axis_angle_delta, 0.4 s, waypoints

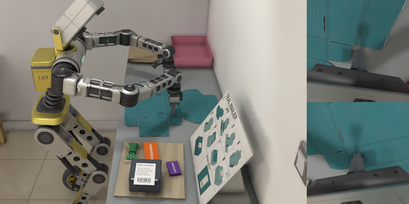R 557 -88 15, 0 0 -100, 0 100 0, 0. L 554 203 18, 0 0 -100, 0 100 0, 0. Base. Camera 381 -1558 1001, 4 85 -53, 100 -5 0

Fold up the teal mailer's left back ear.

right position: -0.1 0.0 -0.7; rotation: 0.33 0.94 0.12 0.2; gripper: 0.0
left position: 0.2 0.0 -0.7; rotation: 0.39 -0.92 0.00 0.2
base: 0.0 0.0 0.0
